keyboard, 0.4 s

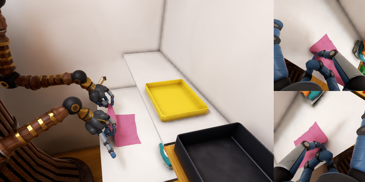R -118 693 550, 55 82 15, -79 57 -21, 0, tips 0 -6 177, 153 0 150, 0 13 180, 26 0 114. L -157 688 778, 55 82 14, 79 -57 21, 0, tips 0 5 176, 139 0 161, 0 -13 180, 26 0 113. Camera 1615, 2 59 81, 100 -3 0

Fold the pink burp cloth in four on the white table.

R> d32 w5 k1 j1 L> d34 f1 w5 j1
